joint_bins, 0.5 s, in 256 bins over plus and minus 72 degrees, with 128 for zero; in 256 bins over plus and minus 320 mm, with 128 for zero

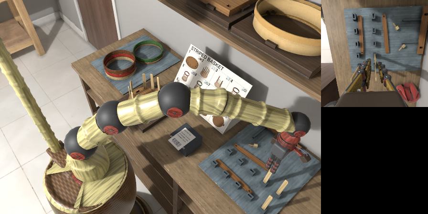R joints 48 42 12 56 0 69 -132, 540 -572 187, 0 -1 -100, 99 -10 0, 22. Torso joints 205. Base. Camera -149 -652 1223, 44 47 -77, 70 -71 -3

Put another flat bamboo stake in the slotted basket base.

128 130 130 129 128 123 128 42 128 128 128 128
